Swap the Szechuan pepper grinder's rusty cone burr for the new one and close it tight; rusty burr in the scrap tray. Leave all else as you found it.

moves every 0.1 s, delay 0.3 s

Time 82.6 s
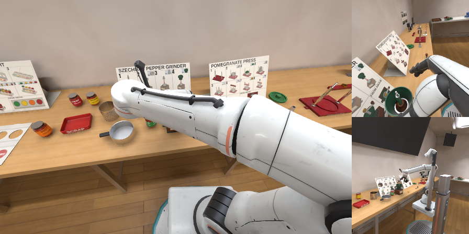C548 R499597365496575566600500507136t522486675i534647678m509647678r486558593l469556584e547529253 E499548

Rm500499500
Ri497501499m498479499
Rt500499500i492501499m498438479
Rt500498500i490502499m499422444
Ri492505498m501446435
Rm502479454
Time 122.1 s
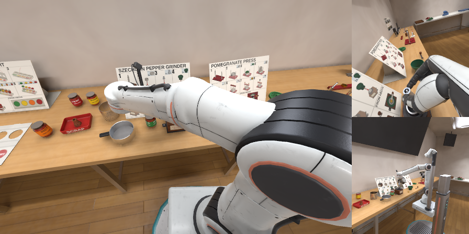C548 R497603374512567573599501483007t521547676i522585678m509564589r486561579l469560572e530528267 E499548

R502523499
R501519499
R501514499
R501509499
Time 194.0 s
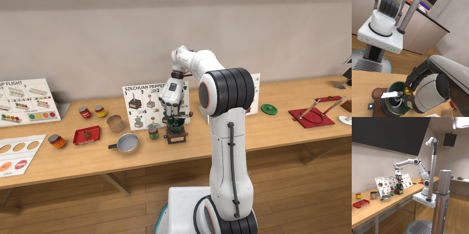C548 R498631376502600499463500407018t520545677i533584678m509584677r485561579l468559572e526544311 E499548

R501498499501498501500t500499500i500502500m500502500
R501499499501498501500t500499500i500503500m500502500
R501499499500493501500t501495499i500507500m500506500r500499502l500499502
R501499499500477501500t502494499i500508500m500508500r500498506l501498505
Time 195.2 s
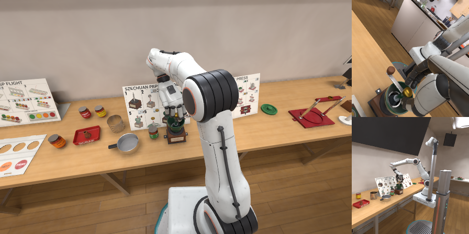C548 R498630376499600501570501429035t521538676i534594678m509595678r486558592l470556583e516542305 E499548

R502499498501445499500
R502498498501446500500
R501498499501446500500
R500499499501448500500
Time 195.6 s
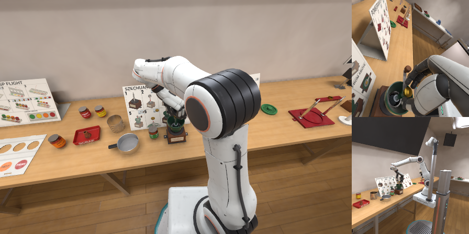C548 R499631376500600500600500503035t521538676i534595678m509595678r486557594l470556585e520534288 E499548

R500499499501450501500
R501499499501454501500
R501498499501459501500
R500499499501463502500
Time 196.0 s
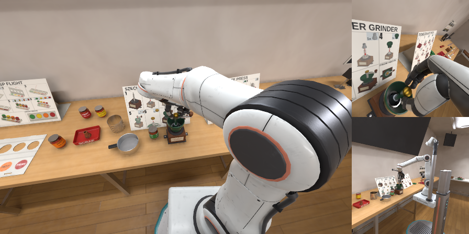C548 R498631376500600500568500573035t521538676i534595678m509595678r486557594l470556585e532528269 E499548

R501499499501469502500
R501498499501476502500
R500498499501480501500
R500499500501482501500
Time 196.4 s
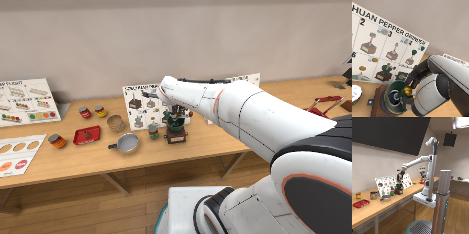C548 R498631376500600499523501597035t521538676i534595678m509595678r486557594l470556585e538528259 E499548

R501499500500482502500
R501499500500482502500
R501498500501482501500
R500499500501482501500
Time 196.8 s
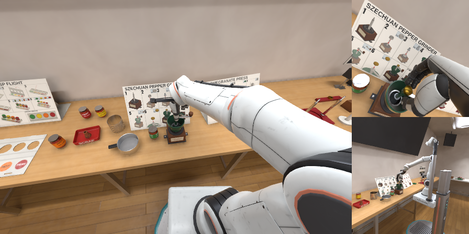C548 R498631376500600499489501599035t521538676i534595678m509595678r486557594l470556585e539528254 E499548

R500499500500482502500
R500499501500482502500
R501498501500483501500
R501499500500483501500
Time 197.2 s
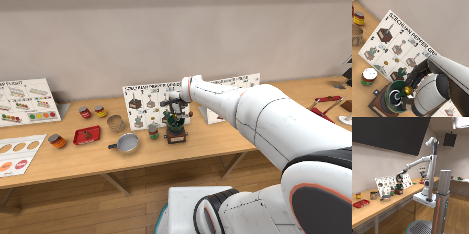C548 R498631376500600500466501594035t521538676i534595678m509595678r486557594l470556585e539528254 E499548

R500499500500480502500
R500499500500477502500
R500499501500475501500
R500499501500474501500
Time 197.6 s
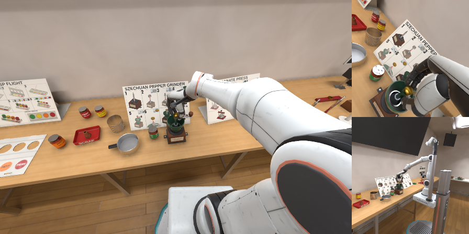C548 R498631376500600500442501581035t521538676i534595678m509595678r486557594l470556585e537528257 E499548

R500499500499470501500
R501499500499464501500
R501500500499460501500
R500500500498455501500
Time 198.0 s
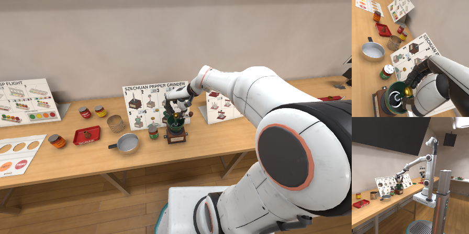C548 R498630376500600500412500547035t521538676i534595678m509595678r486557594l470556585e536528270 E499548

R500500500498451501500
R500500500498448500500
R500500500498449500500
R500500500498464500500
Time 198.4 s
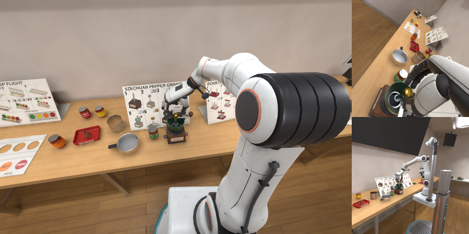C548 R498630376500600501402500481035t521538676i534595678m509595678r486557594l470556585e535532290 E499548

R500500500498486499500
hold
R501500499498500499500
R501500499
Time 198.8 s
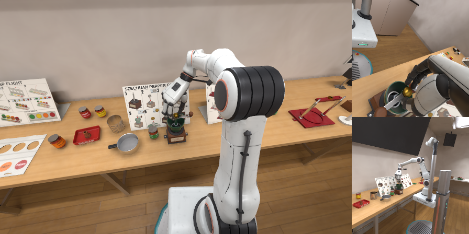C548 R498630376499600501424500435035t521538676i534595678m509595678r486557594l470556585e532538302 E499548

hold
Rm500499500
Rt500506500i500494500m500493500
R501500499501500501500t500511500i500489500m500489500
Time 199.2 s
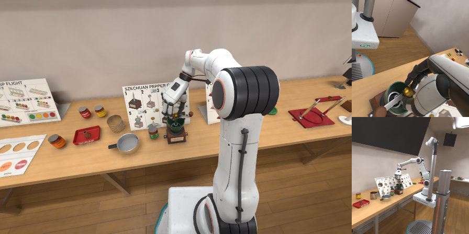C548 R498630376501600499424500435035t521538676i534595678m509595678r486557594l470556585e532539304 E499548

Rt500510500i500490500m500495500
R501500499t500497500i500495500m500495500
Rt501504498i500499499m500497498l501500499
R501500499500501500500t501513496i499496498m500493497r500501496l501501497
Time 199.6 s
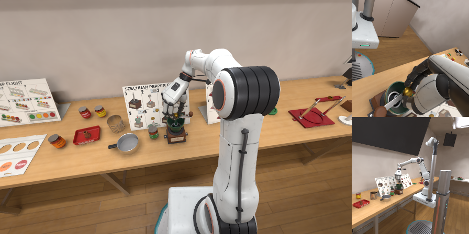C548 R498631376500600500424500435022t521543677i534587678m509587678r486557594l470556585e532539304 E499548

R501500499501515500500t502520495i499494498m499493497r500500496l501501496
R501499499501536499500m499492497r500500496l501500496
R501498499500548500500t501518495i498493498r500500496l501501496
R501499499501551501500t502518494m500491496r500500496
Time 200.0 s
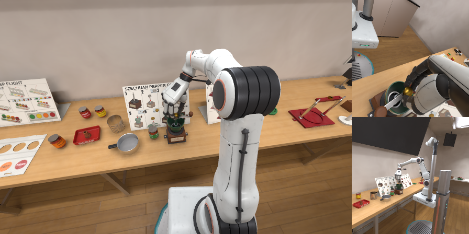C548 R498631376500600500419500442019t522544676i534585677m509586678r486557591l470556582e533538302 E499548

R501499499502549500500r500501496l500501497
R501499498502547500500t502518495i499492497r500501496l500500497
R501499499502543500500r500501496l500500497
R501499499502536500500r499501496l500501497
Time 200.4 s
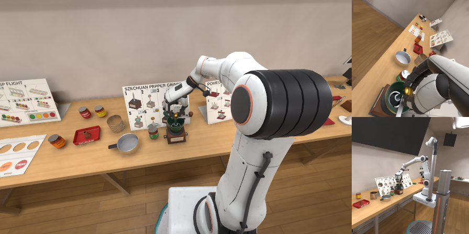C548 R498631377501600498401501510018t521545676i533585678m509585677r486557586l470557578e536530283 E499548

R501499499502531499500
R501499499502530499500i498493498r499502498l500501498
R501499499502525499500
R501500499501521499500
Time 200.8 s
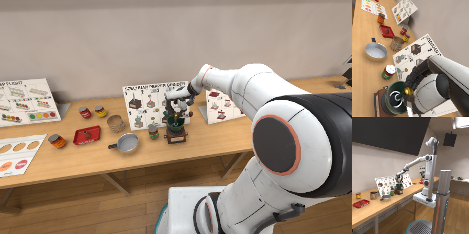C548 R498631377500600498419501558018t520546676i534584677m509586677r486558582l470558574e536528269 E499548

R501500499501519499500t503517495r500502499l500501499
R502500499501517499500
R502500499501517499500
R502500499500518499500
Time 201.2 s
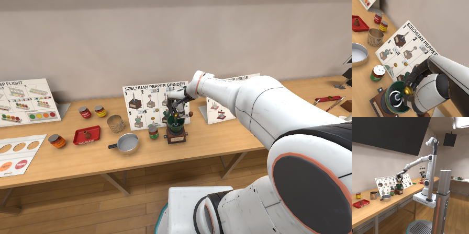C548 R498631377500600499445501584018t521546676i534585678m509586677r486560580l469559573e537528259 E499548

R502500499500518499500
R502500500500518499500
R502500500500518499500
R502500500500517499500
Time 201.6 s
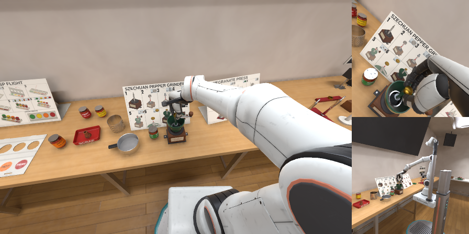C548 R498631376499600500472500596018t521546676i534585678m509586677r486561580l469560572e539528254 E499548

R502500500500517499500
R502500500500521499500
R502500500500525499500i498490497
R502500500500528499500
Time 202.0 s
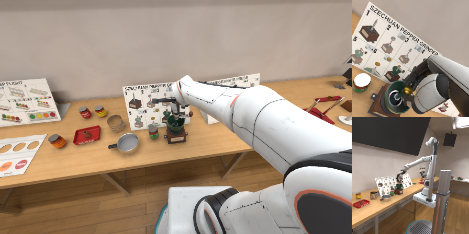C548 R498631376499600500499500600018t522546676i534586678m509584677r486561580l469560572e540528254 E499548

R502500500500531499500
R502499500499539499500
R503499500499545499500
R502500500499549498500
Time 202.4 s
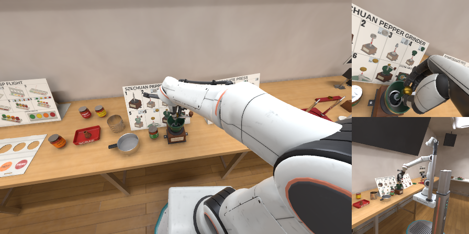C548 R498631376499600500533500594017t522546676i535585678m509584677r486561580l469560572e539528258 E499548

R502499500499551498500t501519494m500495498
R502499500498552499500
R502499500498551500500
R502499499498550500500
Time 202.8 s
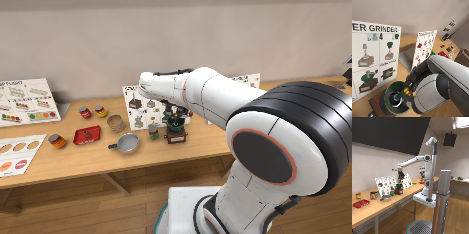C548 R498631376500600502590500543018t521544676i534584678m509582676r486561580l469560572e526530277 E499548

R502499499498551500500
R501499499498552500500t505520494i498493497m500496498
R501499499499551501500
R501499499499551501500
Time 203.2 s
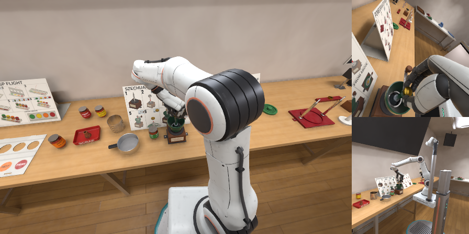C548 R498631376500600501595500467017t519544676i534583677m509582677r486561580l469560572e516538296 E499548

R502499499499550501500
R502499500499551502500
R502498499500550502500
R502498499500549502500
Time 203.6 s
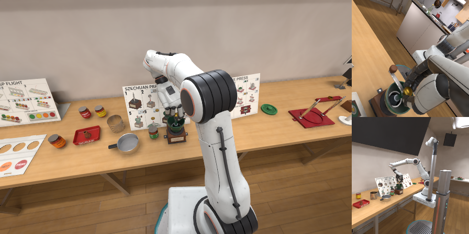C548 R498631376502600501553500415017t520545676i534584677m509583677r486561580l469560572e516544307 E499548

R502498499500546502500
R502497499500531502500
R502498499501513502500
Rt507519494
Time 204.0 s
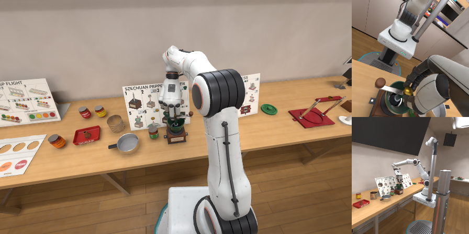C548 R498631376502600499474500403017t519545676i534584677m509583677r486561580l469560572e525545312 E499548

hold
Rt506516496i498493498m500495499
Rt502507498i499497499m500498499
R502498498500499502500t499500500i500500499m500501500
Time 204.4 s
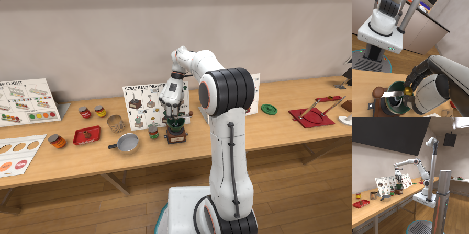C548 R498631376501600500463500407017t519545676i534584677m509584677r486561580l469560572e526544311 E499548

Rt499499500i500501500
R501498499501499501500t500499500i500502500m500502500
R501498499501498501500t501499500i500503501m500502500
R501499499500496501500t501496500i500505500m500505500r500500501l500500501
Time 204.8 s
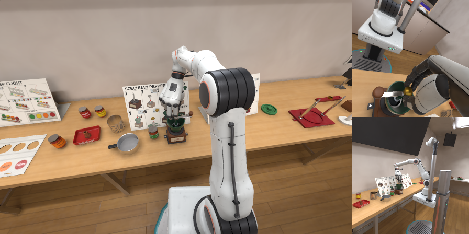C548 R498631376500600499464500407021t518543676i534585677m509585677r486561580l469560572e526544311 E499548

R501499499500482500500t502495500i500507500m500508500r500500504l500499502
R500499499500465500500t502496500r500499506l501497507
R499500499500454500500t502499501m500504501r500497509l502497509
R499501499500449500500r500499505l501499505
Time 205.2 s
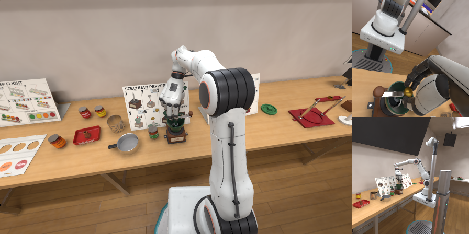C548 R498631376500600500476500403030t519539676i534591677m509591677r486561581l468560573e525544311 E499548

R500500499500447500500t501501500i500501501r500500503l500500504
R501499499500446499500r500500503
R501499499500446499500
R501499499500445499500l501499502
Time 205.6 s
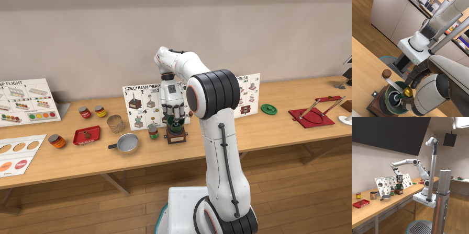C548 R498631376499600500538501408035t521538677i534594677m509595678r486559589l469557581e519545311 E499548

R501499498500446499500r500499502
R501499498501446499500
R501498499501446500500
R501498499501446500500r500499501
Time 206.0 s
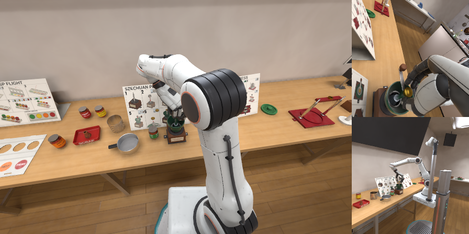C548 R498631376499600499597501474035t521538677i534595678m509595678r486558592l470556584e516537295 E499548

R501498499501447500500
R501499498501448501500
R501499498501450501500
R500499499501453501500
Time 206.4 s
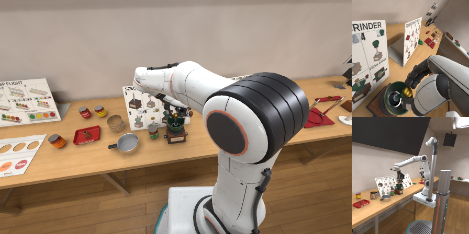C548 R498631377500600499585500553035t521538677i534595678m509595678r486557594l470556584e527529276 E499548

R500498499501457501500
R501498499501466502500
R501498499501475502500
R501499499501480502500
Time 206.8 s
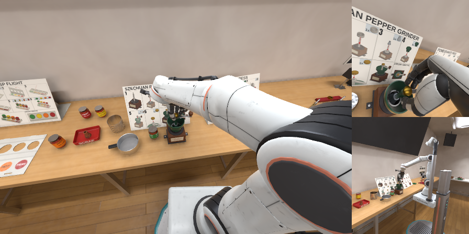C548 R498631376501600499537501593035t521538677i534595678m509595678r486557594l470556584e536528263 E499548

R500499500501480502500
R501499500501480501500
R501499500501481501500
R501499500500482502500
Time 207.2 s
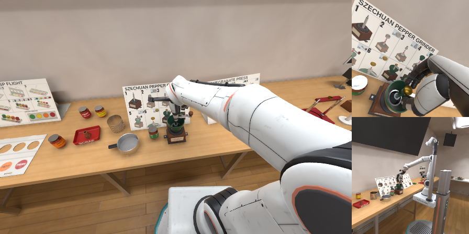C548 R498631376501600499496501600035t521538677i534595678m509595678r486557594l470556584e539528255 E499548

R500498500500482502500
R500498500500482501500
R500499500500483501500
R501499501500483502500
